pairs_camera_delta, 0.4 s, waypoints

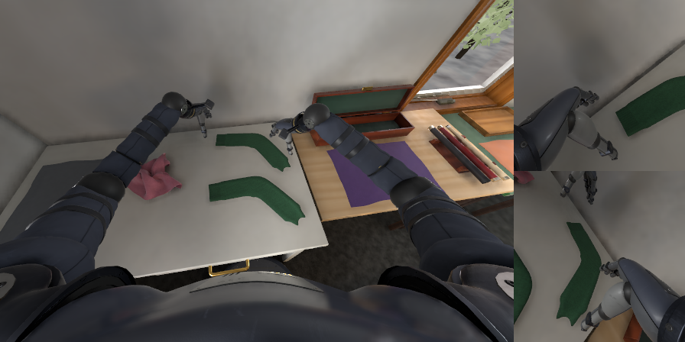R 98 -114 695, 0 54 84, -57 -69 45, 96, tips 15 -12 123, 21 106 124, 4 106 125, -13 107 122, -28 104 102. L -220 -203 755, 11 50 86, 0 87 -50, 96, tips 15 12 123, 21 -106 124, 4 -106 125, -13 -107 122, -28 -104 102. Base. Head 0 57. Camera 1437, 0 -54 -84

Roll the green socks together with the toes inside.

R: position x=+0 y=+1 z=+0 thumb thumb_x=+0 thumb_y=+0 thumb_z=+0 index index_x=+0 index_y=+0 index_z=+0 ring ring_x=+0 ring_y=+0 ring_z=+0 little little_x=+0 little_y=+0 little_z=+0 | L: position x=+58 y=-17 z=+9 rotation rx=+2.2 ry=-1.9 rz=+8.3 | base forward=+0 left=+0 turn_left=+0.0
